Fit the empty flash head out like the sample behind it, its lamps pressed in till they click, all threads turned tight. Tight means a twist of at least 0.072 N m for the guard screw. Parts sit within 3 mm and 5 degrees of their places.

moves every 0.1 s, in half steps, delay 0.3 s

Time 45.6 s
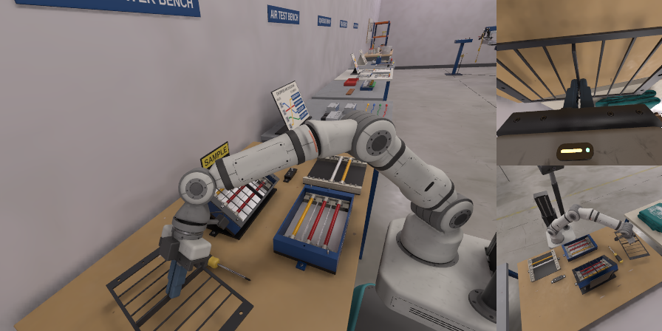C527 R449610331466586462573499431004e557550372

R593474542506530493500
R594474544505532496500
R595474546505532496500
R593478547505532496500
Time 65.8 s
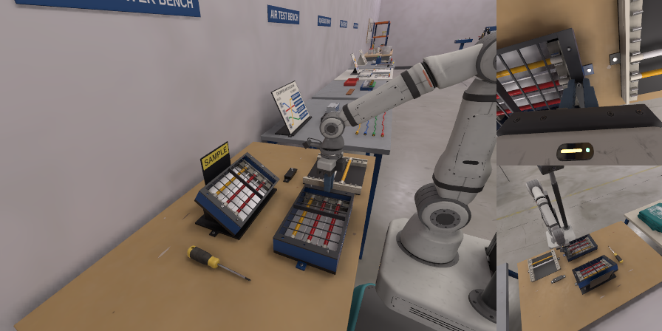C527 R558618424500600501562500578011e632517387

R500498500500546500500
R500498500500588500500
R500498500500606500500
R500498500501610497500
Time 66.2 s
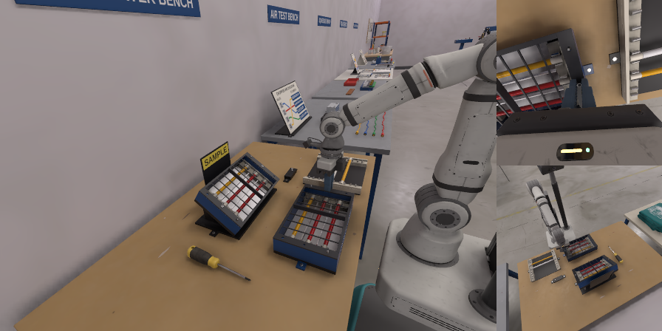C527 R558618424500600501564500577008e633517387

R500498500501612497500
R500498500502612499500
R500498500502610499500
R500498500502610499500
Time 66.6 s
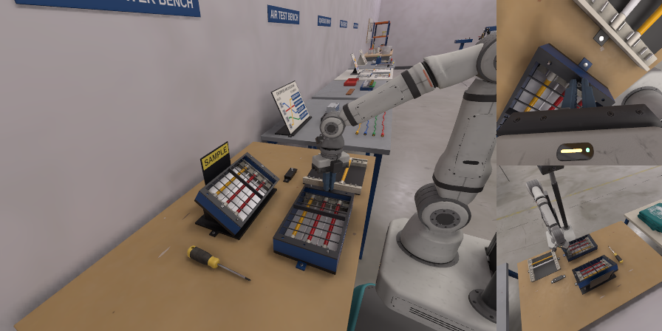C527 R558618424500600500599500514008e632517387

R500498500502612499500
R500498500501612497500
R500498500499610498500
R500498500500610500500
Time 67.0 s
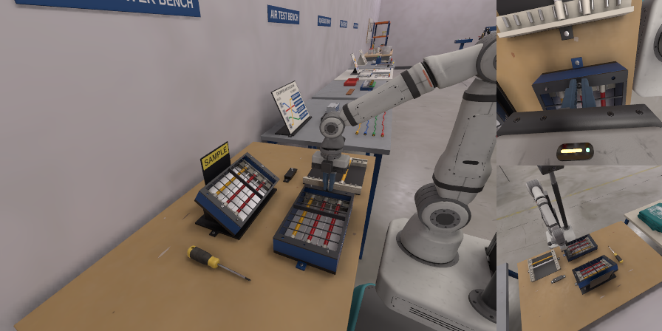C527 R558618424500600500577500436008e632517387

R500498500502612499500
R500498500502612499500
R500498500502610499500
R500498500502610499500
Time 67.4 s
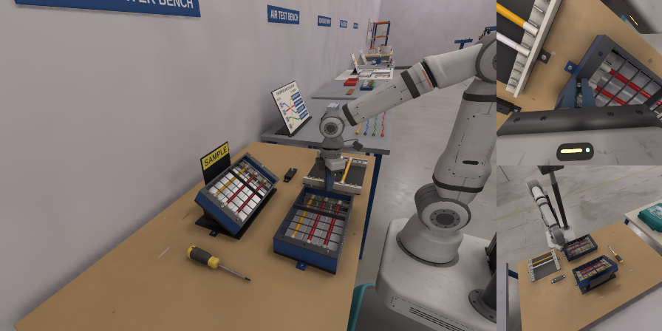C527 R558618424500600500504500400008e632517387

R500498500502612499500
R500498500502612499500
R500498500500610500500
R500498500500610500500
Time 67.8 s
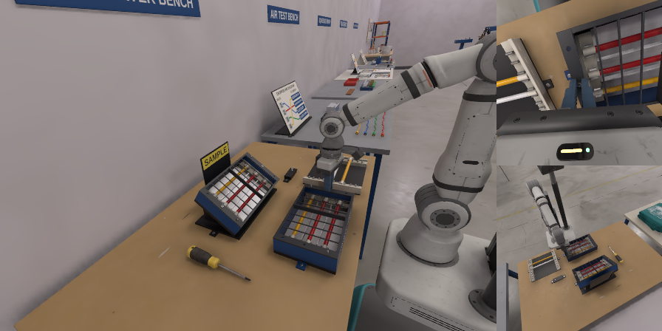C527 R558618424500600500428500430008e632517387

R500498500502612499500
R500498500502612499500
R500498500502610499500
R500498500500610500500
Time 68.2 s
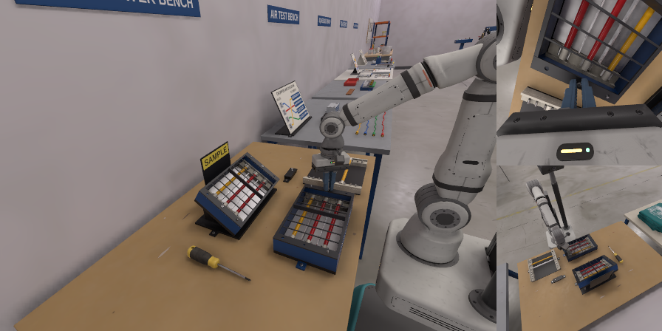C527 R558618424500600500400500506008e632517387

R500498500500612500500
R500498500501612497500
R500496500501610497500
R500496500502604499500
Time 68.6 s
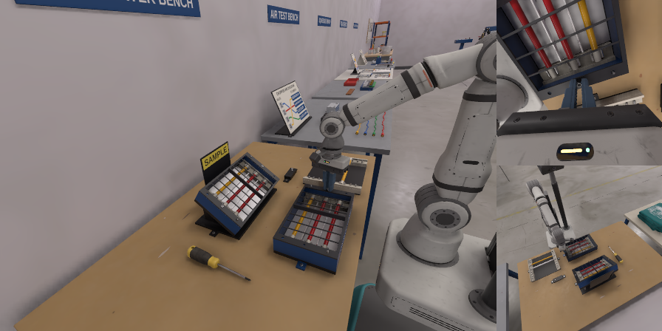C527 R558618424500600500438500578008e632517387

R500496500502566499500
hold
hold
R500496500501500502500
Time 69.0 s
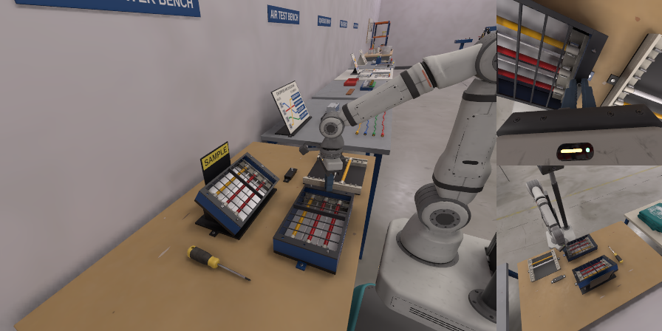C527 R558618424500600500515500599008e632517387

hold
hold
hold
hold
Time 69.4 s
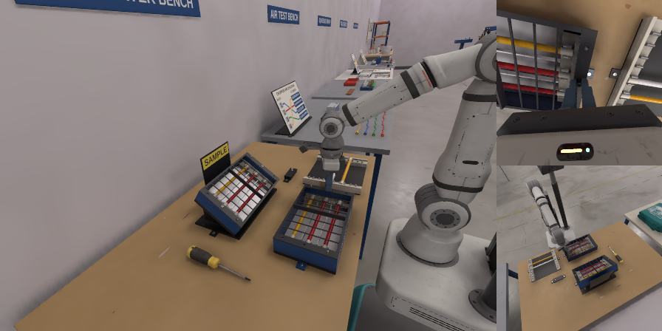C527 R558618424500600500524500597008e632517387

hold
R500494500
hold
hold
R500492500500500500510
R500492500500500500505
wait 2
R500502500500476500500
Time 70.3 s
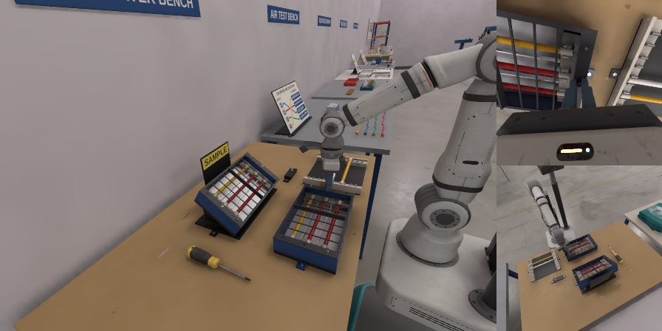C527 R558618424500600500525500597008e632517387

R500502500498430501500
R502502499498400501500
R500500500498390501500
R500500500498388501500
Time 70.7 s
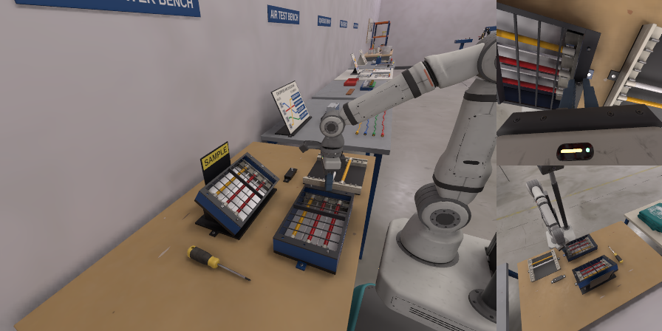C527 R558617424500600500510500599013e633517387

R500500500500388500500
R500500500500390500500
R500498500498390501500
R500500500498388501500
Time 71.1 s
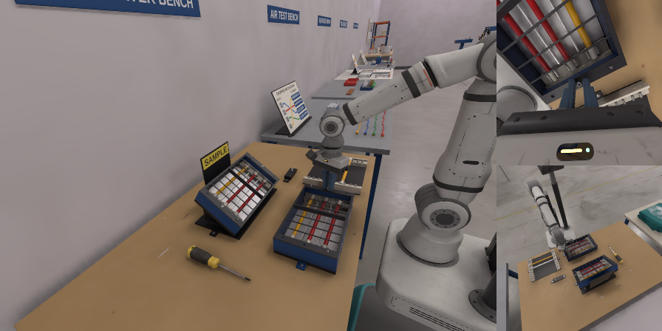C527 R558618424500600500434500575013e633517387

R500500500498388501500
R500500500498390501500
R500500500498390501500
R500500500498388501500
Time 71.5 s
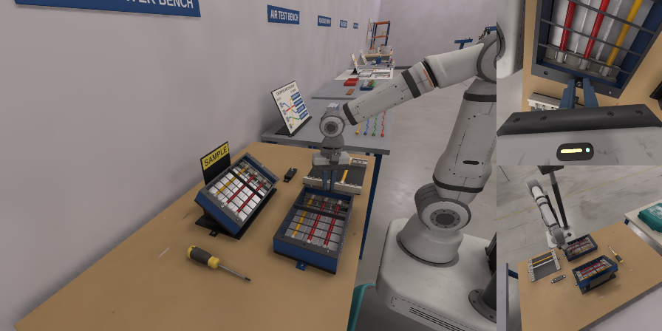C527 R558618424500600500400500501013e633517387

R500500500498388501500
R500498500498390501500
R500498500499390503500
R500500500499388503500
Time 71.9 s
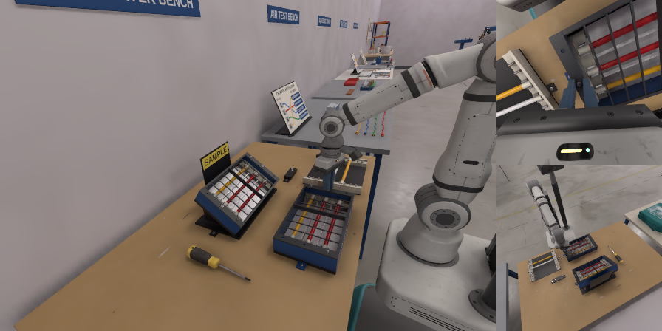C527 R558618424500600500432500427013e632517387

R502500499500388500500
R500500500500390500500
R500500500498390501500
R501500502498388501500
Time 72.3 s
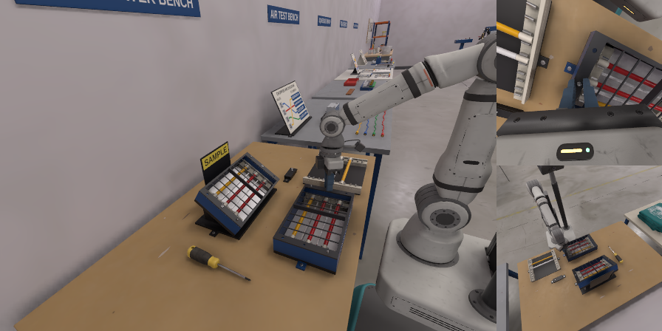C527 R558618424500600500509500400013e633517387

R500500500499388503500
R500500500499390503500
R500498500500390500500
R500498500500388500500
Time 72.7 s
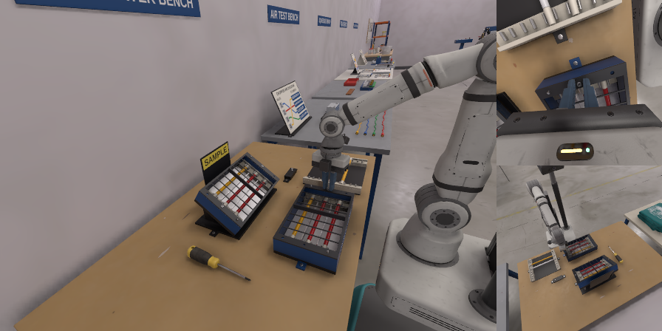C527 R558618424500600500580500440013e632517387

R500500500498388501500
R500500500498390501500
R500500500498390501500
R500500500498414501500
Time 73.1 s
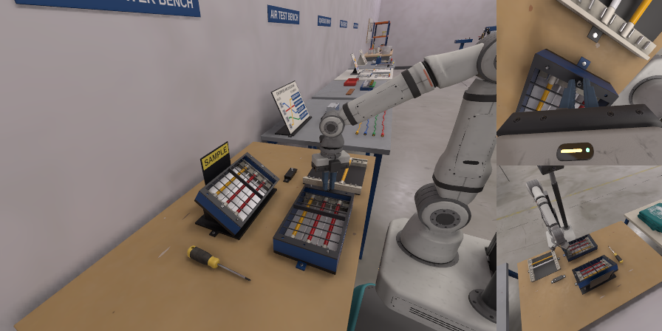C527 R558617424500600500598500519013e633517387

R500500500498458501500
hold
hold
hold
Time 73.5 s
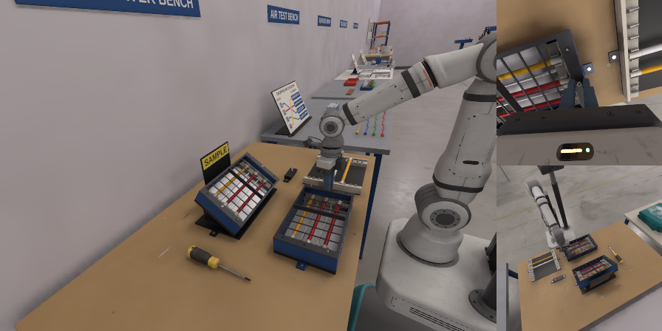C527 R558618424500600500563500577013e632517387

hold
R500502500
hold
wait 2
R500500500500500500487
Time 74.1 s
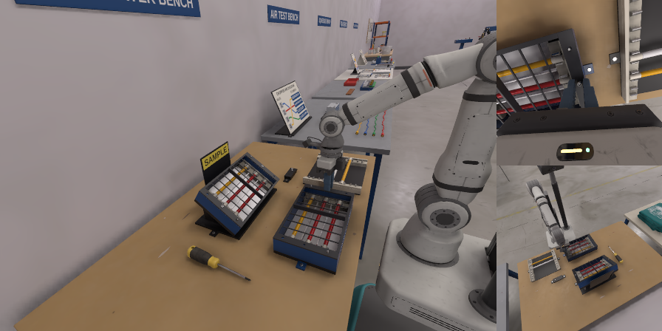C527 R558618424500600500562500578013e632517387

hold
hold
hold
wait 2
R500500500502524499500
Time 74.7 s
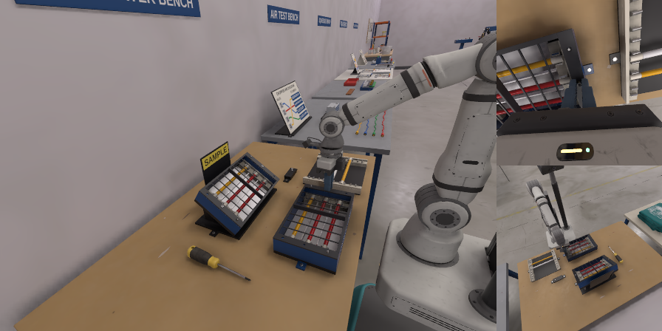C527 R558618424500600500563500578008e632517387

R500500500502568499500
R500500500502600499500
R500500500502610499500
R500500500502610499500
R500500500502610499500
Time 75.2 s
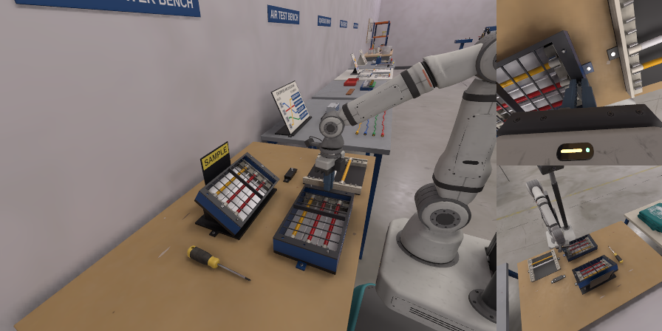C527 R558618424500600500579500561008e632517387

R500500500502612499500
R500500500502612499500
R500500500502612499500
R500500500500610500500
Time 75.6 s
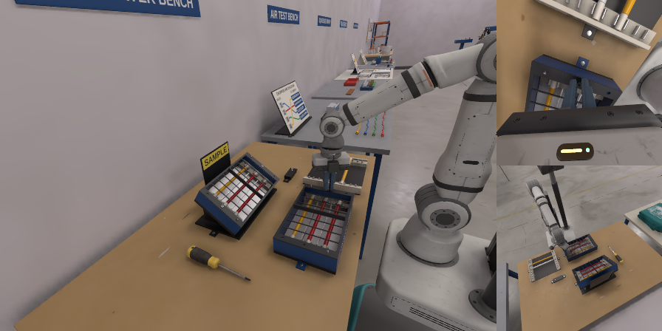C527 R558618424500600500599500483008e632517387

R500500500500610500500
R500500500501612497500
R500500500501612497500
R500500500502610499500
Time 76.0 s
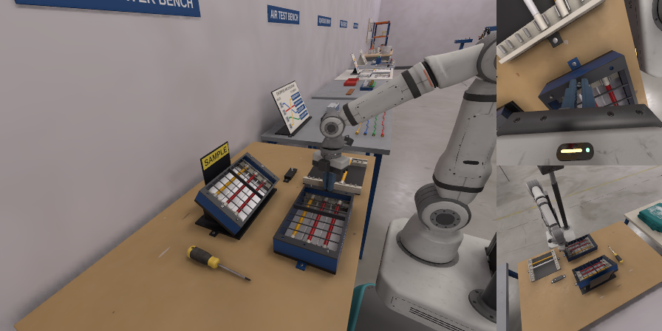C527 R558618424500600500553500415008e633517387

R500500500502610499500
R500500500502612499500
R500500500502612499500
R500500500502612499500
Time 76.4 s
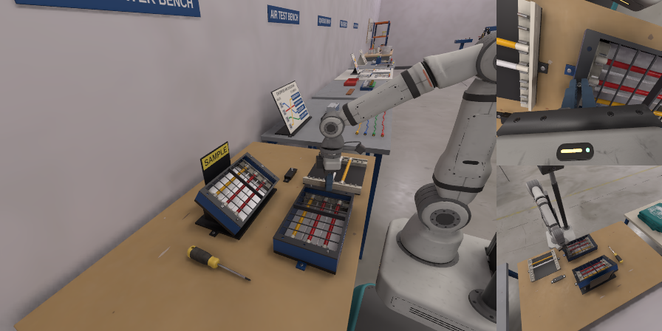C527 R558618424500600500473500404008e632517387

R500500500500610500500
R500500500500610500500
R500500500502612499500
R500500500501612497500
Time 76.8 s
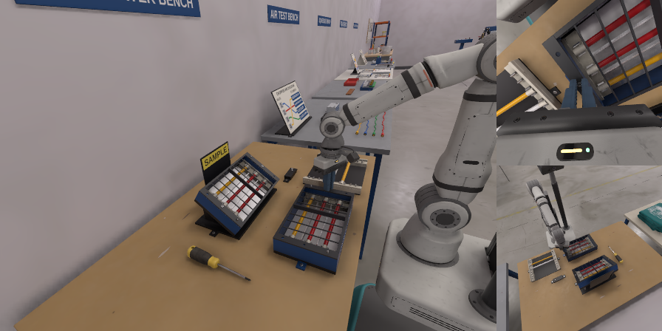C527 R558618424500600500410500456008e632517387

R500500500501610497500
R500500500502610499500
R500500500502612499500
R500498500502612499500
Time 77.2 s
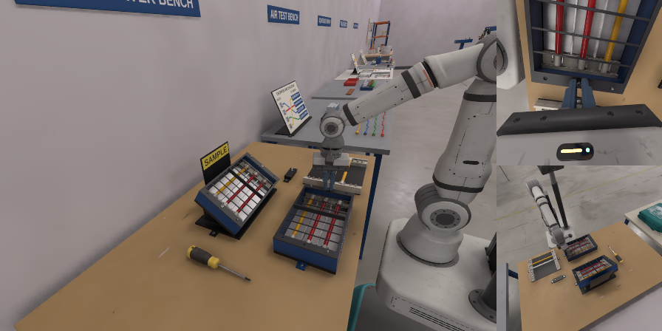C527 R558618424500600500407500537008e632517387

R500498500502612499500
R500498500502610499500
R500498500502586499500
R500498500500542500500
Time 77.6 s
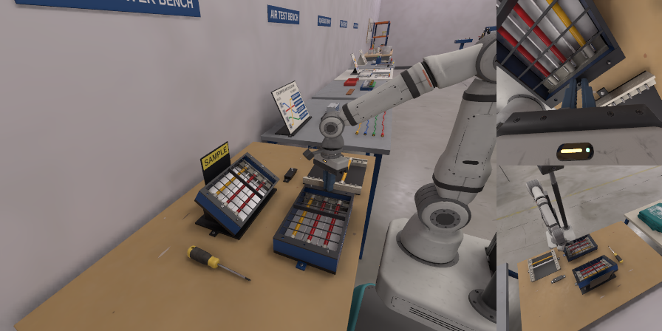C527 R558618424500600500465500594008e632517387

hold
hold
R500498500500500500500
hold
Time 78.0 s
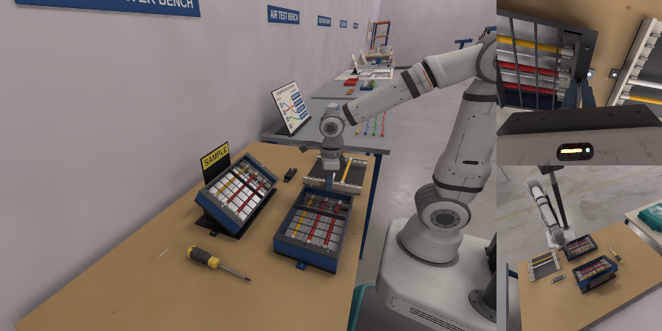C527 R558618424500600500524500597008e632517387

R500498500500500500510
R500498500500500500505
hold
R502500499
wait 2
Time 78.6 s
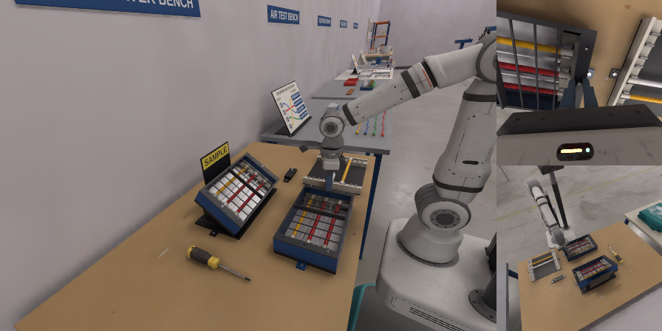C527 R558618424500600500525500597017e632517387

R500500500500474500500
R500500500500430500500
R500500500498400501500
R500500500498390501500
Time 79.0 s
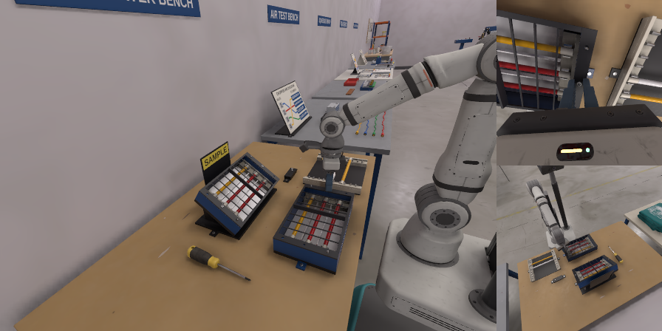C527 R558618424500600500525500597013e633517387

R500500500499390503500
R500500500499390503500
R500500500498388501500
R500500500498388501500
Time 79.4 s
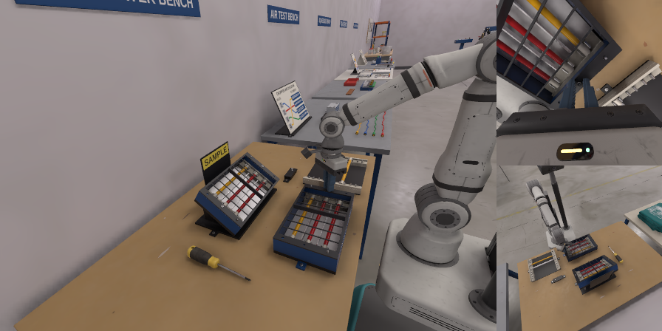C527 R558618424500600500461500592013e632517387

R500498500498390501500
R500498500500390500500
R500500500500388500500
R500500500498388501500
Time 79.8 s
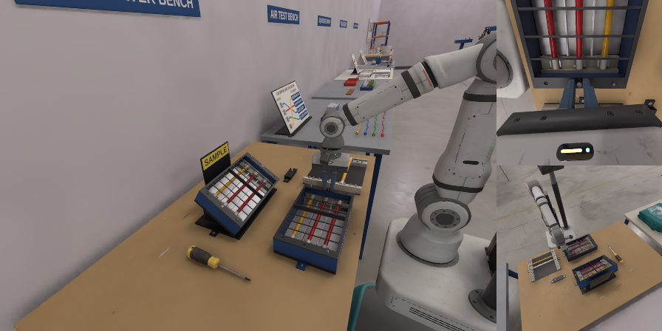C527 R558618424500600500405500532013e632517387

R500500500498390501500
R500500500498390501500
R500500500498388501500
R500500500498388501500
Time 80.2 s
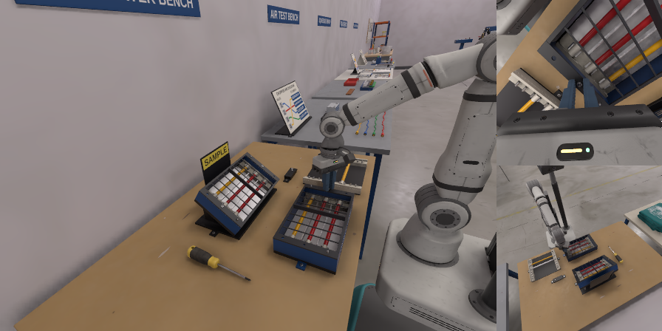C527 R558618424500600500413500451013e632517387

R500500500499390503500
R500500500499390503500
R500498500500388500500
R500500500500388500500
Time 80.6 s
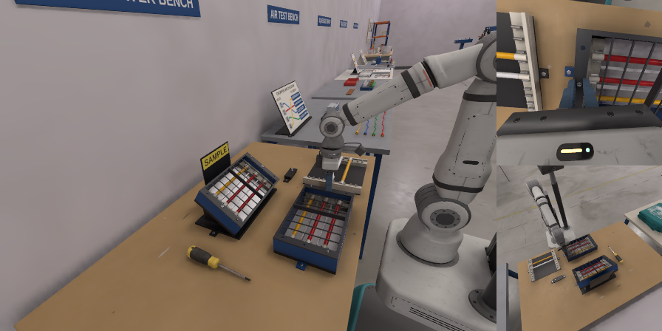C527 R558618424500600500478500403013e632517387

R500500500498390501500
R501500502498390501500
R500500500498388501500
R500500500498388501500
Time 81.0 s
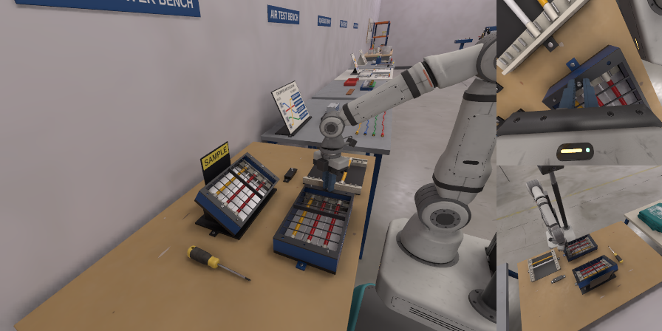C527 R558618424500600500557500418013e632517387

R500500500499390503500
R500500500499390503500
R500498500498390501500
R500498500500388500500
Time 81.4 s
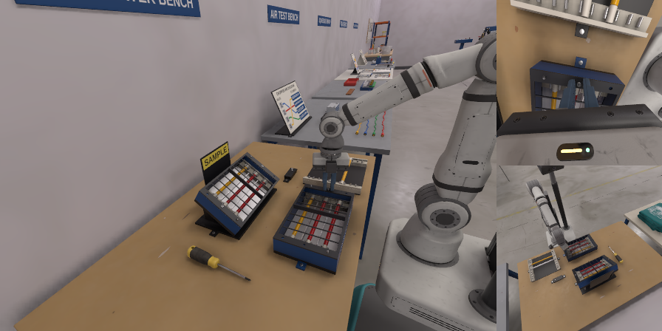C527 R558618424500600500599500488013e632517387

R500500500501414502500
R500500500498458501500
hold
R500500500500500500500
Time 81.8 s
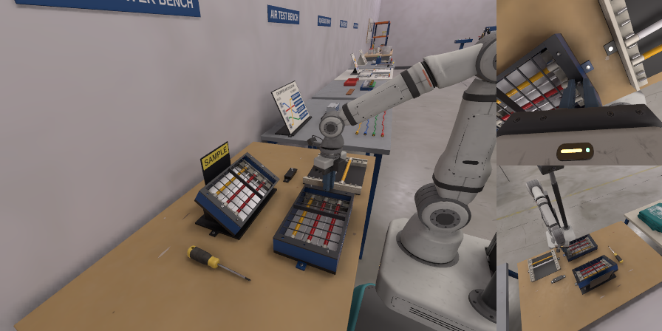C527 R558618424500600500576500565013e632517387

hold
hold
R500500500500500500487
R500500500
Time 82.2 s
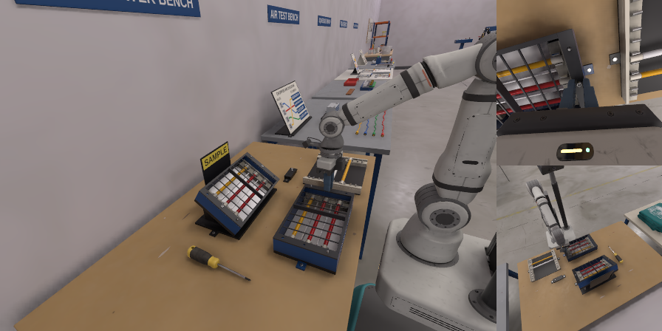C527 R558618424500600500562500578013e632517387

hold
hold
R500500500500526500500
R500500500502570499500
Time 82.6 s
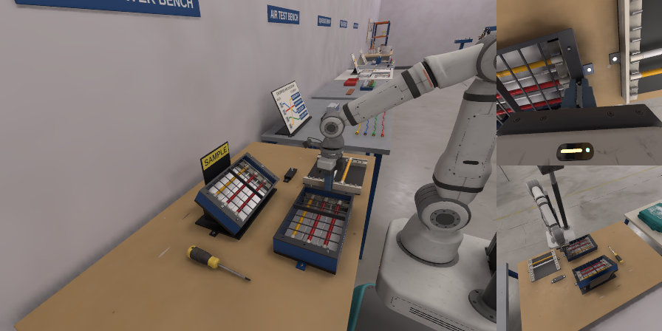C527 R558618424500600500563500578008e633517387

R500500500502600499500
R500500500502608499500
R500500500502610499500
R500500500502612499500
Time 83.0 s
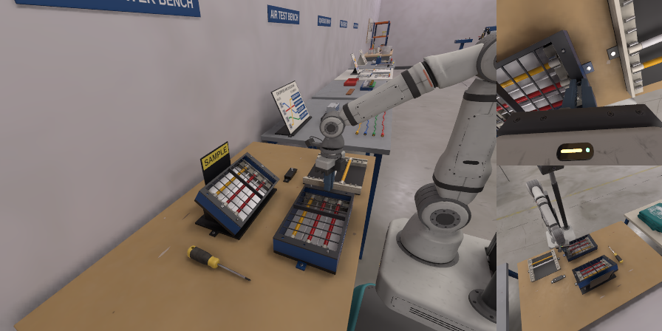C527 R558618424500600500580500561007e633517387

R501500502499612498500
R501500502499610498500
R501500502501610497500
R501500502504612498500
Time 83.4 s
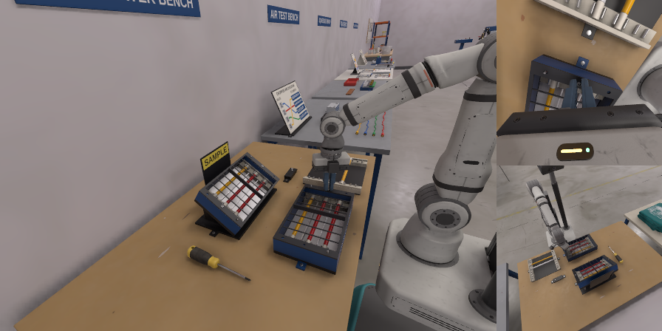C527 R558618424500600501598500482007e633517387

R501500502501612497500
R502500499501610497500
R502500499501610497500
R502500499502612499500
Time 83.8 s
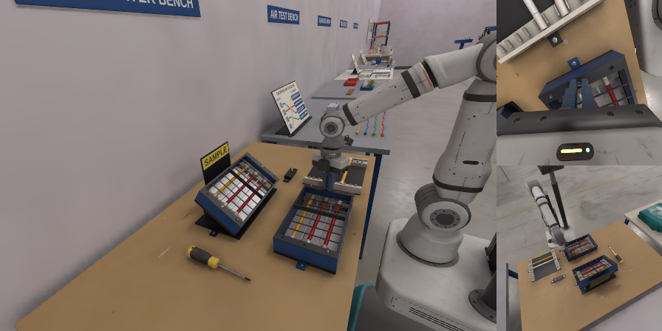C527 R558618424500600500553500415007e633517387

R502500499502612499500
R502500499502610499500
R502500499499610498500
R502500499499612498500
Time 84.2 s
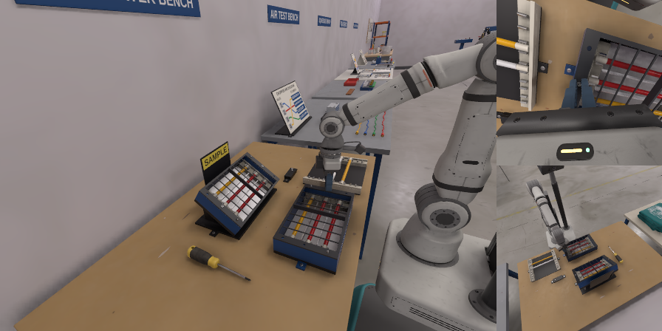C527 R558618424500600500472500404007e633517387

R502500499501612497500
R502500499502612499500
R502500499502612499500
R502500499502610499500
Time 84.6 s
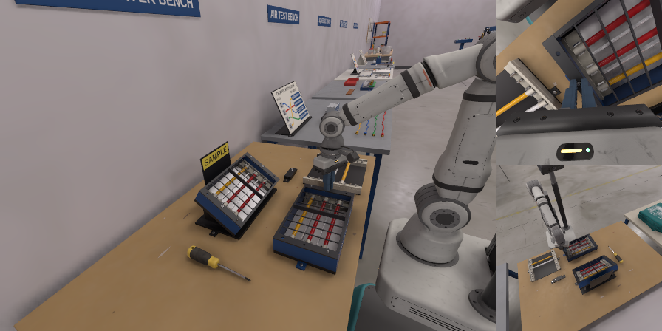C527 R558618424500600500410500456007e632517387

R500500500499610498500
R500500500499612498500
R500500500502612499500
R500498500502610499500
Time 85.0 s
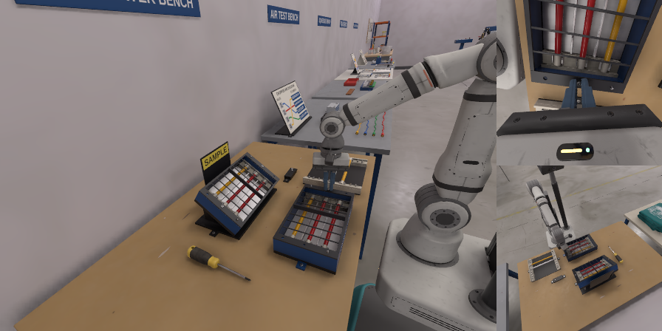C527 R558618424500600501407500537007e633517387

R500498500502610499500
R500498500502612499500
R500498500502586499500
R500498500500542500500
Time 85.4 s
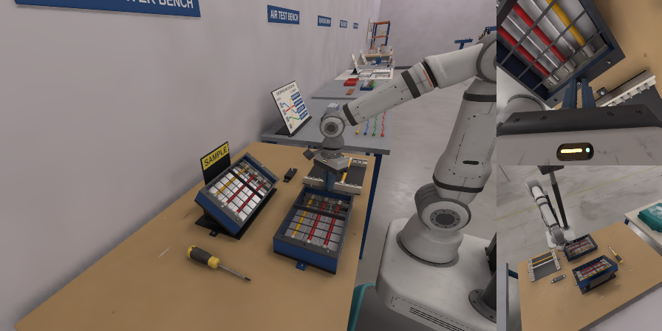C527 R558618424500600500465500594007e632517387

hold
hold
hold
hold
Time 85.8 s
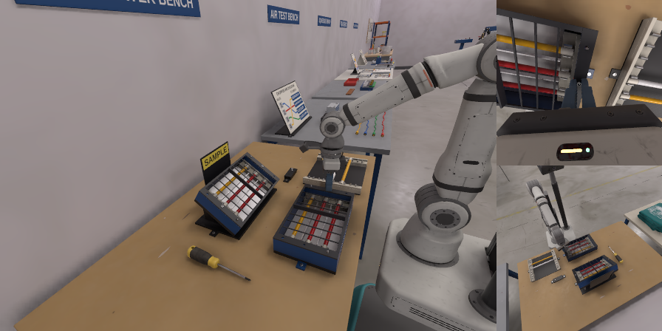C527 R558618424500600500525500597007e633517387

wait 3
R500498500500500500510
R500498500500500500506
hold
hold
R500500500500476500500
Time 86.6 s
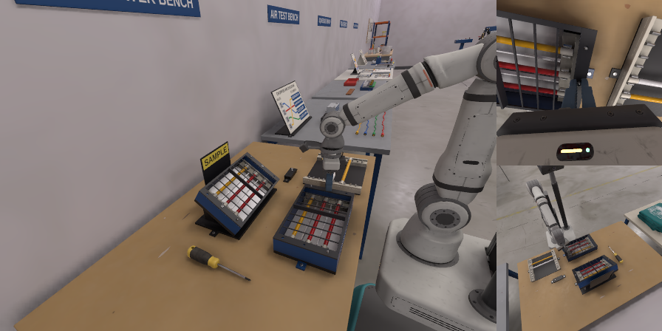C527 R558618424500600500525500597010e633517387

R500500500500432500500
R500500500500402500500
R500500500498394501500
R500500500498392501500
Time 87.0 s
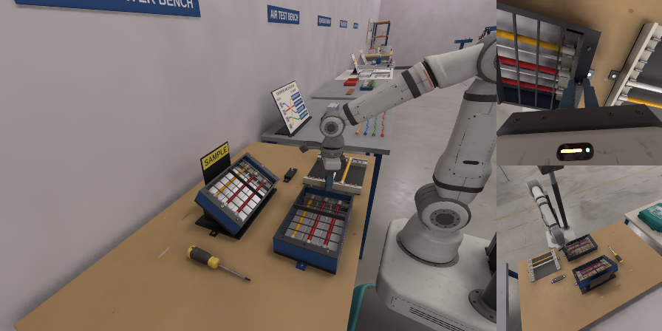C527 R558618424500600500511500599013e633517387

R500498500498392501500
R500498500498392501500
R500500500498392501500
R500500500499390503500
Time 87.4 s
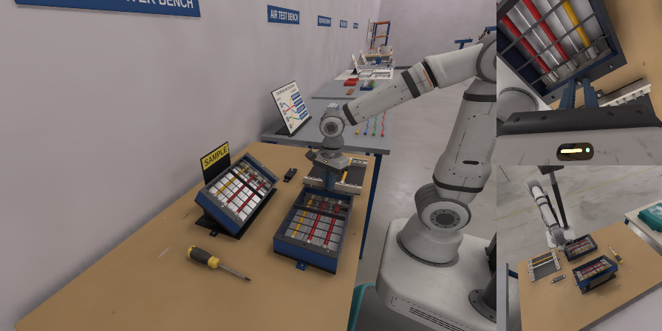C527 R558618424500600500436500577013e632517387

R500500500499390503500
R500500500498392501500
R500500500500392500500
R500500500500392500500
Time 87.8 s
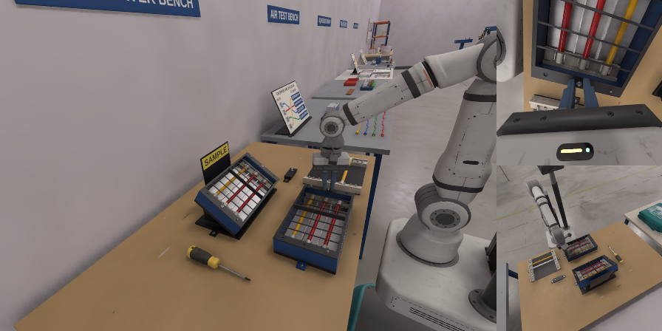C527 R558618424500600500400499506013e633517387

R500500500498392501500
R500500500498392501500
R500500500498392501500
R500498500498392501500
